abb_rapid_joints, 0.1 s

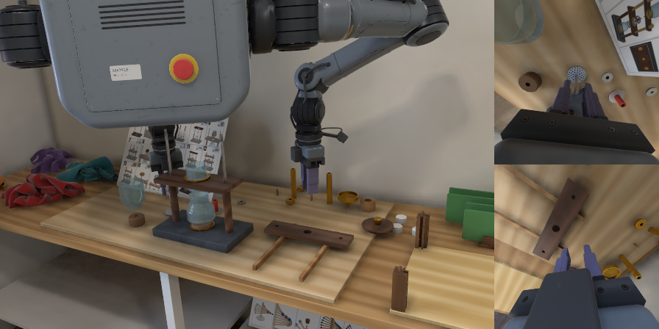R joints 87 64 -122 128 -62 -20 44, 300 -299 141, -1 1 -100, 97 25 -1, 28. L joints 86 18 -124 88 -55 -2 -3, 463 111 92, 0 0 -100, 27 -96 0, 26. Torso joints 589. Base. Camera -848 -170 611, 94 3 -33, 1 -100 -7
T_ROB_R: MoveAbsJ [87.3,63.9,-121.9,127.6,-62.3,-20.4,44.2], vmax, fine, tool0;
T_ROB_R: g_MoveTo 28.3;
T_ROB_L: MoveAbsJ [86.1,17.6,-123.7,88.3,-55.0,-2.4,-3.4], vmax, fine, tool0;
T_ROB_L: g_MoveTo 25.6;
Set_torso [589.1];
Set_base [0.0,0.0,0.0];

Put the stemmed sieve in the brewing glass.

T_ROB_L: g_MoveTo 0.0;
